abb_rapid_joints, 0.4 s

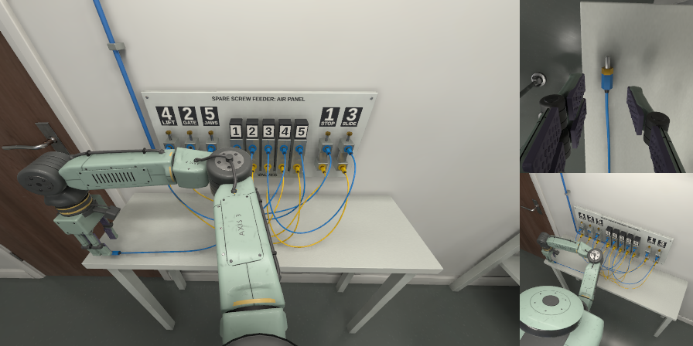R joints -5 99 -87 94 99 -91 8, 557 431 65, 0 3 -100, 100 1 0, 40. Torso joints 593. Base. Head 0 38. Camera 242 0 556, 79 0 -61, 0 -100 0
MoveAbsJ [-4.7,99.0,-87.0,93.6,98.9,-90.9,8.2], vmax, fine, tool0;
g_MoveTo 40.1;
Set_torso [593.5];
Set_base [0.0,0.0,0.0];
Set_head [0.0,37.9];

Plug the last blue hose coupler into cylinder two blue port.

MoveAbsJ [-3.0,96.6,-90.2,96.3,96.3,-87.6,9.2], vmax, fine, tool0;
g_MoveTo 21.2;
Set_base [0.1,0.0,0.0];
